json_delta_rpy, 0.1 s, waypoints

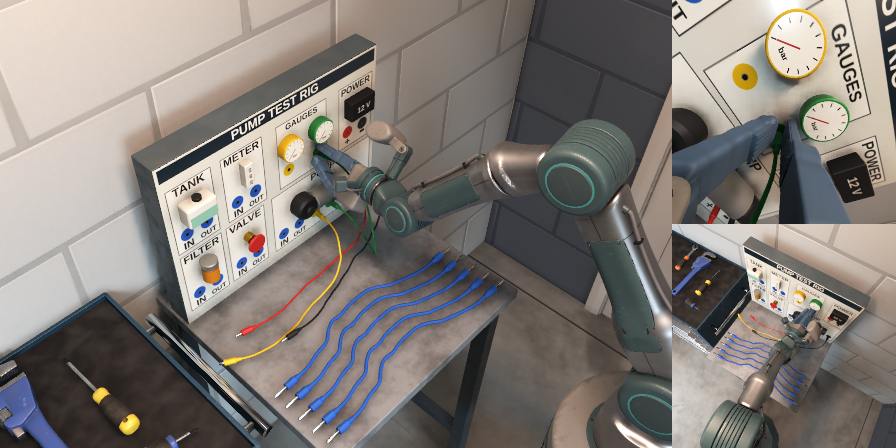R 780 80 1127, 100 -1 -5, 3 -68 74, 10. Base. Camera -77 804 2057, 53 -47 -71, -67 -75 0

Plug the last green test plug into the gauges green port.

{"arm": {"position": {"x": 5.6, "y": 0.3, "z": 0.0}, "grip": 0.00}, "base": {"forward": -0.1, "left": 0.0, "turn_left": 0.0}}
